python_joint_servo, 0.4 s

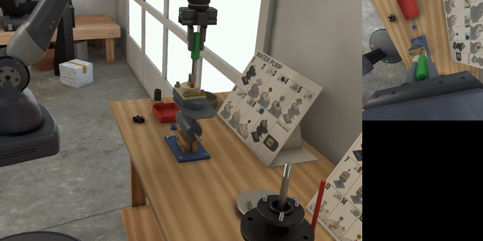R joints 14 42 45 0 93 -90, 603 -135 345, -1 0 -100, 97 -24 -1, 25. Torso joints 501. Base. Camera -101 -1210 700, 47 77 -43, 86 -51 4
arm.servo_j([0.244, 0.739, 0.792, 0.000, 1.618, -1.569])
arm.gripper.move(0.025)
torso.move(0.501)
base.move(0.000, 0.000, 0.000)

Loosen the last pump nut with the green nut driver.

arm.servo_j([0.243, 0.736, 0.796, -0.002, 1.616, -2.448])
arm.gripper.move(0.000)
